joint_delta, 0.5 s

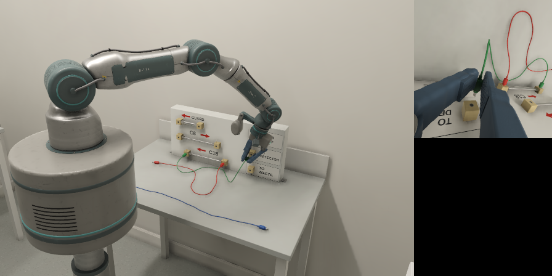R joints 58 78 54 20 61 -46, 441 -529 922, 15 32 -94, 38 86 35, 10. Torso joints 410. Base. Camera -914 -457 1615, 91 6 -41, 7 -100 2

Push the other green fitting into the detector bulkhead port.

R494520456498521515496 B500500500
